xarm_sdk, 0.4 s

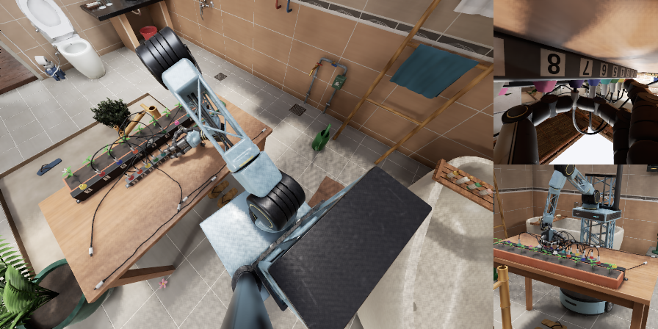R 717 137 73, 58 78 -23, -80 60 -1, 5, tips 0 -17 157, 30 94 177, 0 11 160, -30 95 176. Base. Camera -9 163 831, 39 -30 -87, -61 -79 0
arm.set_servo_cartesian([716.9, 137.3, 73.0, -176.6, 76.8, -123.4])
arm.set_gripper_position(26)
arm.move_thumb(0.0, -16.8, 156.8)
arm.move_index(30.3, 94.5, 176.5)
arm.move_middle(0.0, 11.2, 160.1)
arm.move_ring(-30.3, 94.6, 176.5)
base.move(0.0, 0.0, 0.0)

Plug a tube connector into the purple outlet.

arm.set_servo_cartesian([713.8, 133.3, 65.7, -177.5, 76.6, -124.3])
arm.set_gripper_position(0)
arm.move_thumb(0.0, 5.1, 141.8)
arm.move_middle(0.0, -23.9, 131.0)
